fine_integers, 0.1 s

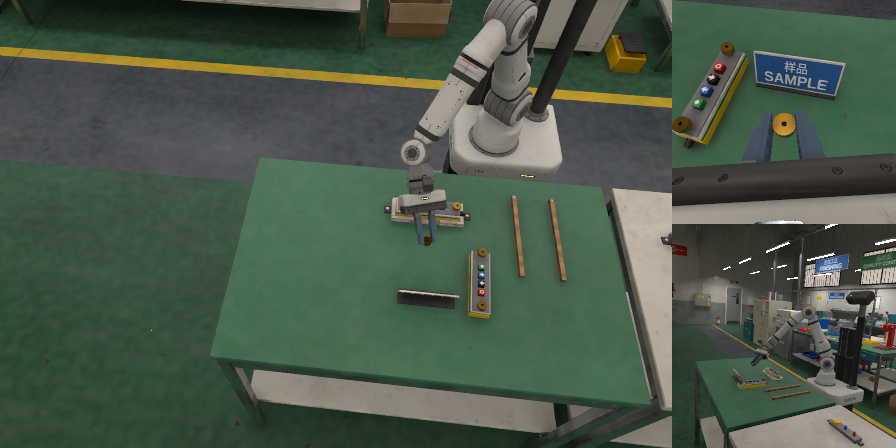R 559 -233 106, 73 23 -64, 30 -95 0, 22. Base. Camera 1262 -396 1206, -55 -6 -83, -11 99 0
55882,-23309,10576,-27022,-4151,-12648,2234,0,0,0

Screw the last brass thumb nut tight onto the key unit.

50941,-24995,10566,-27534,-2999,-12740,40,19,0,0
